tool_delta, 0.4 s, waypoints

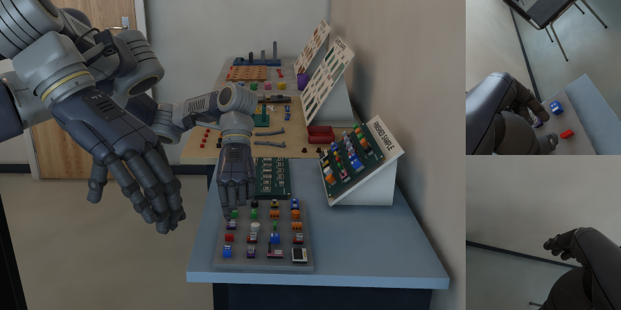R -123 257 485, 0 100 0, 90 0 -45, 96, tips 15 -12 123, 21 106 124, 4 106 125, -13 107 122, -28 104 102. L -21 473 850, 0 100 -4, 7 4 100, 7, tips 15 -31 124, 15 -62 126, 6 -44 75, -10 -40 66, -22 -39 59. Base. Camera 1355, -1 38 93, 100 3 0

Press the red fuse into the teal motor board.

R500500500 L500500530500500500501t499500500i500500500m500500500r500500500l501500501 B500500500
